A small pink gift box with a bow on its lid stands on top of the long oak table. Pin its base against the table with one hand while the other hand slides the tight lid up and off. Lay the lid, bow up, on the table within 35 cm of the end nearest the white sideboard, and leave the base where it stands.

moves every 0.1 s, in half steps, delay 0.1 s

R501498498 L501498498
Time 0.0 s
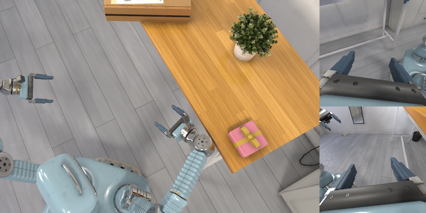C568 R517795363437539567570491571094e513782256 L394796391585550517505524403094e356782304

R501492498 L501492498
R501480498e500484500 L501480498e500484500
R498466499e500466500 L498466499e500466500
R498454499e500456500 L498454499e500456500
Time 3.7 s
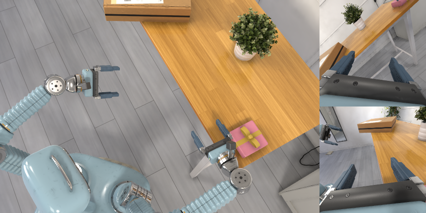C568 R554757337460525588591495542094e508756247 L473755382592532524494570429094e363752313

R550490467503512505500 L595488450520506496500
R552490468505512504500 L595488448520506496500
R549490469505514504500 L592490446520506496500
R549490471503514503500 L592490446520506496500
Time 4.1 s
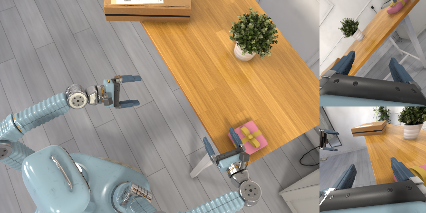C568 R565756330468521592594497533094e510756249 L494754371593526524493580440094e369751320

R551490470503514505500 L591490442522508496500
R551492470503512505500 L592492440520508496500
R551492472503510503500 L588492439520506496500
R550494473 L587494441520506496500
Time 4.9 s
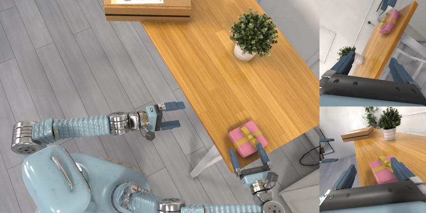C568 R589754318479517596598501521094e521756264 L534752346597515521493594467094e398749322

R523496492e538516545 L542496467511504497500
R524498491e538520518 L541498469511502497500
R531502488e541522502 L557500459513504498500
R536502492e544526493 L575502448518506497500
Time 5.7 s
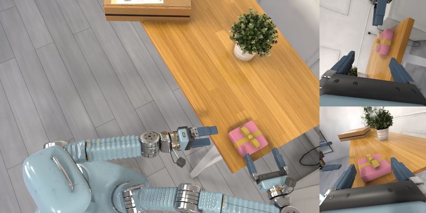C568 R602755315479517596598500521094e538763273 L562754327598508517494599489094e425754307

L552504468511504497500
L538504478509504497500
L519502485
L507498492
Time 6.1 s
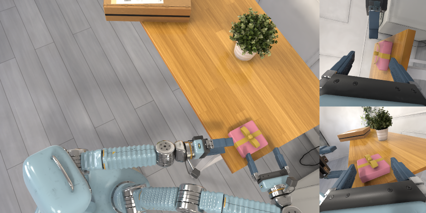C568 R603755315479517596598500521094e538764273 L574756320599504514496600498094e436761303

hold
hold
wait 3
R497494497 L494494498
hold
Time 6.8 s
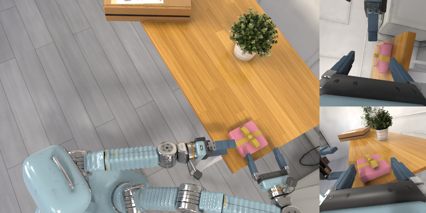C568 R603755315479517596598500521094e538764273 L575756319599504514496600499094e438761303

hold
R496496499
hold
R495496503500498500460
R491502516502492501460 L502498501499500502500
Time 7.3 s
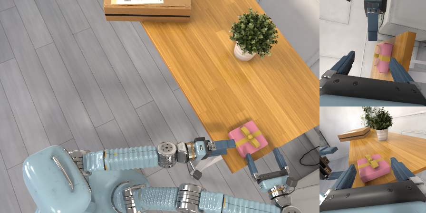C568 R602755315479517596598500521094e538764273 L575756319599504514496600499094e437761303

R486508533506486502461 L508500502501500504500
R480512550508480502500e514508510 L510500507501500504500
R473510561508476502500e515510511 L511500505499500504500
R468506563508478502500 L509500505499500504500
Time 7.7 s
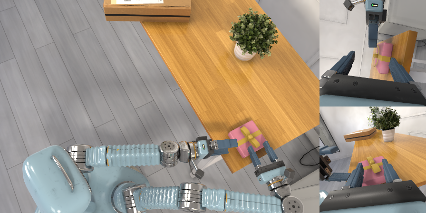C568 R599757323468513594595500533052e539765275 L577756320599506514494600499094e439762308

R466502563506484502500 L509498505499500504500
R471500554 L509498505499500504500
R478498537 L509500505499500504500
R488504519 L509500505501500504500
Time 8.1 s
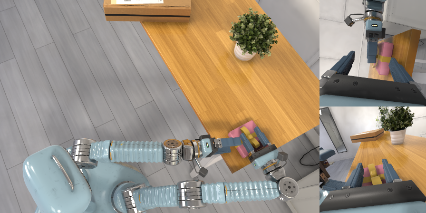C568 R594759336459509591591500542052e539764278 L580757321598510514490600498094e442765313

R494510505 L509498505501500504500
R498510499 L507500504499500504500
R499504498 L503498503
hold
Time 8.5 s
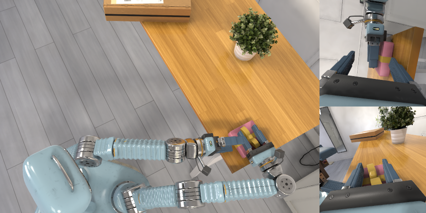C568 R593761338459509591591500541052e537763278 L582757322598513514487599498094e446768316

R497498497 L500498500
hold
hold
R498496499502500501460
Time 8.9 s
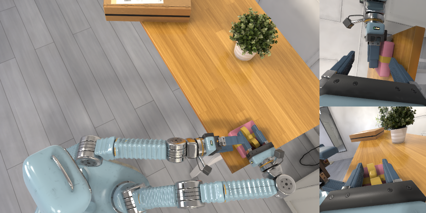C568 R593761337459510591591500541052e537763278 L583758322598513514487599498094e447769316

R498492499502500501460
R498492499500500500460 L500498500499500502500
R496494499500500500469 L504502501
L506504502499500504500
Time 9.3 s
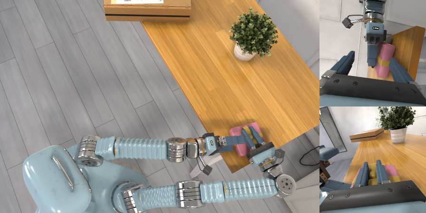C568 R593761337459510591591500541021e537763278 L583758323598514514486599498094e447769317

L504504501
hold
L498496499
hold
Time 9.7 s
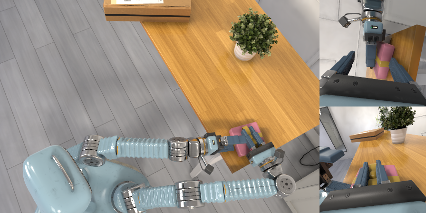C568 R593761338459510591591500541021e537763278 L584759323598516514485599497094e449771317

hold
R501494498499500502500 L498498499
R501492498498500506500
R500490500498500508500 L502496501
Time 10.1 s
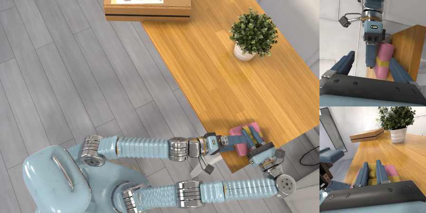C568 R593760337459509591591502541021e537763278 L585759323598515514485599497094e450771317

R500490500498500506500 L504496501
R496492499499500504500 L506498500
R492494498 L508496500
R489494496499500502500 L506496502
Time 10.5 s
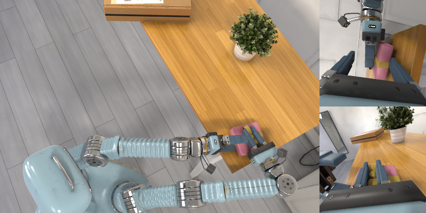C568 R593759338458509591591506541021e538764278 L586759323598516514485599497094e452773317

R489496496 L505496504
R489496496 L504494501502500499500
R489496496499498504500
R490496497
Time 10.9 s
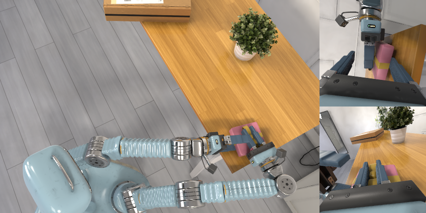C568 R593759337459509591591506541021e537763278 L587759324597518514482598497094e454775317

L503494503
hold
R492494498498500506500
R494492498497500510500
R496492499496498511500
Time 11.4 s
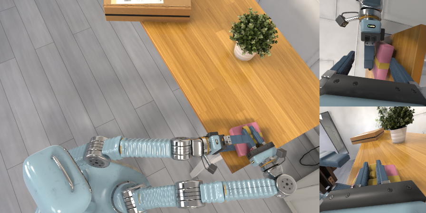C568 R593759337459509591591507541021e537763278 L587759324597518514482598497094e454775317

R497492497496498511500
R495490496496500511500
R494490498496500511500
R492490498
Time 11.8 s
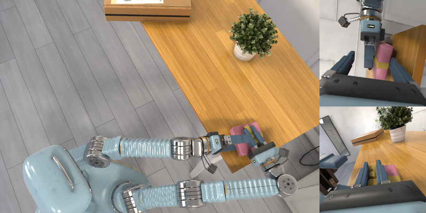C568 R593758338458508591590513541021e538764278 L587759323597517514483598497094e454775317

hold
hold
hold
R494492498497498510500
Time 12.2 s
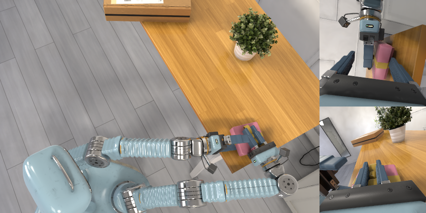C568 R594758338458507591590515541021e539764278 L586758324597517514483599497094e454775317

R496492499496498513500
R496490499496498513500
R494488498496500511500
R494488498496500513500
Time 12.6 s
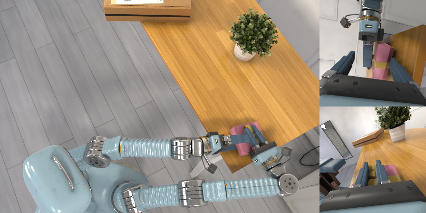C568 R594758338457507590589520541021e540765279 L587758324597517514483599497093e454775317

R495488496496500513500
R497490497496498513500
R494490498496498513500
hold
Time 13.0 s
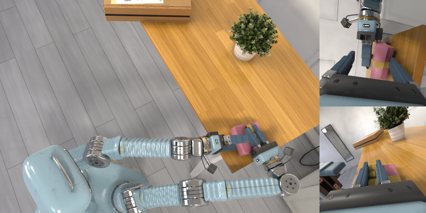C568 R595757338457506590588527540021e541766279 L587758324598517514483599497093e454775317

R492490498498500508500
hold
hold
R492490498499498510500
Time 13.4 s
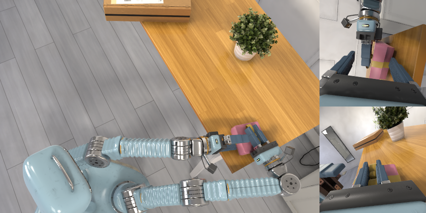C568 R595757338457506590587529540021e541766279 L587758324597517514483599497093e454775317

R494488498497498516500
R496488499495500517500
R494488498495500517500
R494488498495498517500
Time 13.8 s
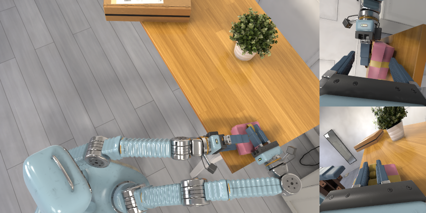C568 R596756338457504590585535539021e542767280 L586758324597517515483599497093e454775317

R496488499495498517500
R496488501497500518500
R496486501497500518500
R496486501497500518500
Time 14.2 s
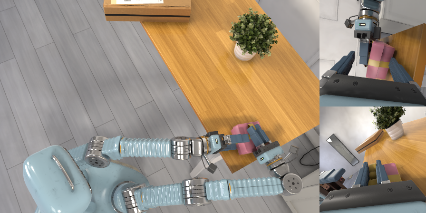C568 R597755338456503590582543538022e544768280 L586758324597517515483599498094e454775317

R496490501497500518500
R494492500
hold
R492494500498500508500
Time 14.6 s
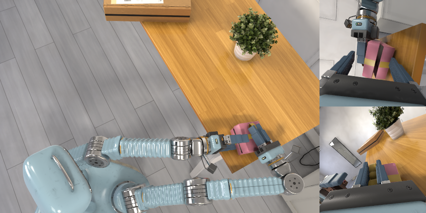C568 R598754339456502590579548538021e545769281 L586759324597518515482598497094e453775317

hold
hold
R496494501500500506500 L501498496
R499494502 L497496495
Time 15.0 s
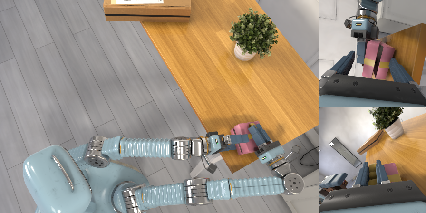C568 R598754339456502590579549538021e545769281 L586759324597518515482598497094e453775317

R501494502 L494486494501502490500
R504492501 L487476494502500486500
R502492501 L484460497502500480500
R500492500 L489450496503500478500
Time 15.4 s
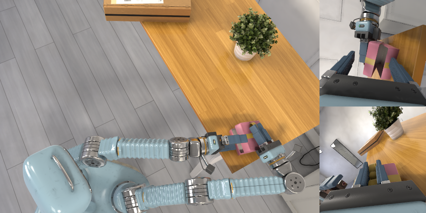C568 R599754339456501590577551537021e546770281 L585756323598511515489599498094e450772317

L502464499503500484500
L514488502
L513504506499500502500
R496496499501500498500 L503508503498500506500
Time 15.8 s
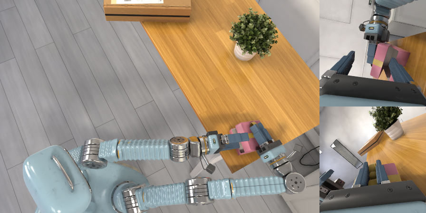C568 R599753339456501590577551537021e547771281 L586751324599502515498600499094e451772315

R492492498501500490500
R487488496504500480500
R485488495506500475500
R483486495504498472500
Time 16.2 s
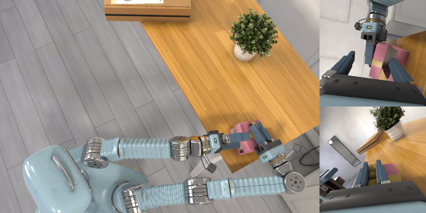C568 R598752339456503590582543538021e546770281 L587752324599504515496600499093e452773316

R483486495503498470500
R483486495505500470500
R485486495506500473500
R487488496505498476500
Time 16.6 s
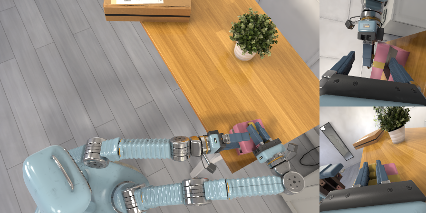C568 R595750338457510590589523540021e544768280 L587752324599504515496600499093e452773316

R490492497502498486500
hold
hold
hold
R500494500 L498494499
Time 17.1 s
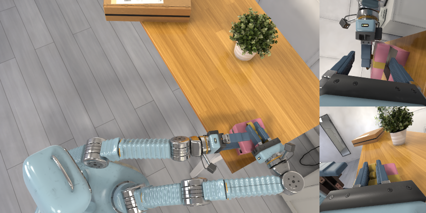C568 R594749338457512590590515541021e543767280 L587752324599504515496600499093e452773316

R503490503500502500500 L492488498
R501490511500508500500 L468486496
R496492520500516500500 L436484497
R493494531500526500500 L409484512502496499500
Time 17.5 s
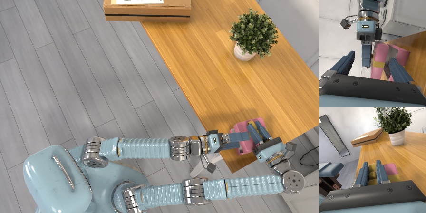C568 R595749339459512591591515539021e542767280 L585751324599505515495600499094e449771316

R493496542500534500500 L398490527502492501500
R491496543498538499500 L397492542499488502500
R489498543498540499500 L401494551499484502500
R489498543499540498500 L403494558499482502500
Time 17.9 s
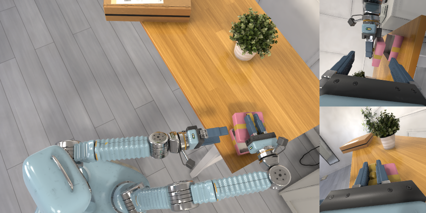C568 R593748348480512597597515518021e528757276 L565748329598504519496600499094e428756309

R488498540498538499500 L406494561500482500500
R486498540500538500500 L409496566500482500500
R486498538500540500500 L409496564500482500500
R482498538498540499500 L411496567500480500500
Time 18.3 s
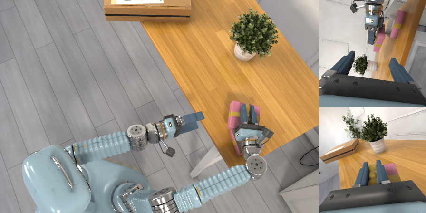C568 R591748357507512599598515491021e514752267 L545748343595504531496600498094e413751300

R481498536498538499500 L411494565502480501500
R481500534500538500500 L411494565501482502500
R479502533500538500500 L409496564501482502500
R476506530500538500500 L415496560500482500500
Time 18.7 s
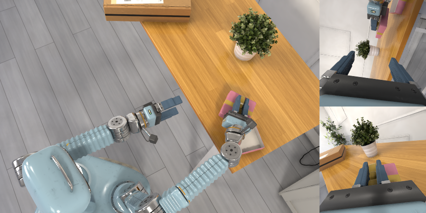C568 R588749365534513593592515464021e505751262 L526747357590504543496600498094e401749297

R478510525500536500500 L425496546500484500500
R479522521501530498500 L438496538502488501500
R481530515501522498500 L454494528502490501500
R488530505500512500500 L475494513
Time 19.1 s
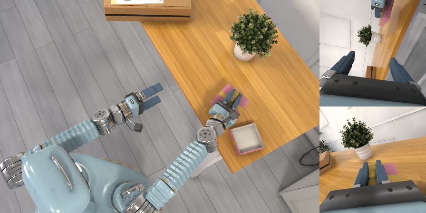C568 R584752371557512581580514442021e496749264 L510748369585505553496600497094e392748295

R492524500
R494520498
R496516499
R498512499
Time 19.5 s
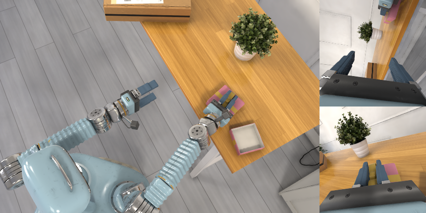C568 R582759372561512578577514438021e496749263 L507747371583505555496600497094e391749294

R498508499
R498504499
hold
hold
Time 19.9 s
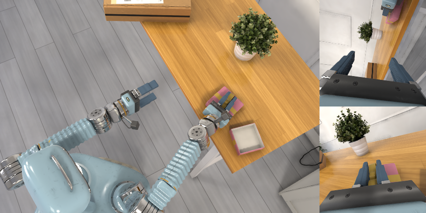C568 R582761372561512578577514438021e499750262 L507747371583505555496600497094e391749294

hold
R496496499500500500516
hold
hold
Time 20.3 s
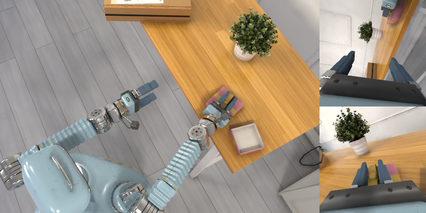C568 R582761372561513578577514438036e499750262 L507747371583505555496600497094e391749294

hold
R497484497
R494466494
R481448480
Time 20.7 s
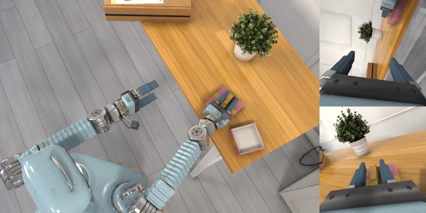C568 R582760372561513578577514438037e498750262 L507747371583505555496600497094e391749294

R460436461 L496498499
R439436446
R427446438
R427456432
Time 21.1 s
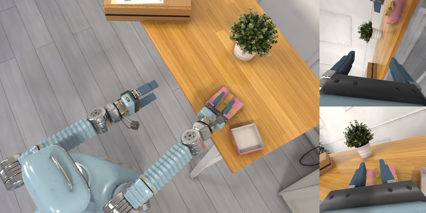C568 R573748363561513578577514438037e480749265 L507747371583505555496600497094e391749294

R427460430
R434462436
R443470447
R463480464
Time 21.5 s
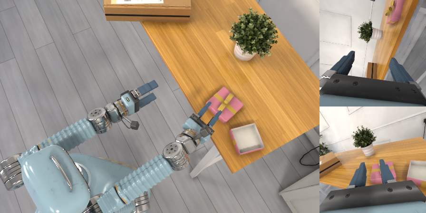C568 R558740350561512578577514438037e459754262 L507747371583505555496600498094e391749294

R484490483
R497496495
hold
hold
hold
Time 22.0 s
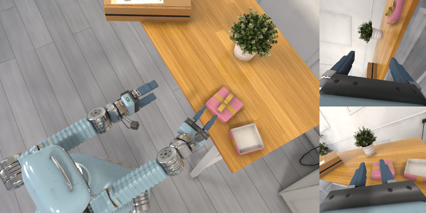C568 R555739346561513578577514438037e454756261 L507747371583505555496600497094e391749294

hold
R500496500
hold
R501498498
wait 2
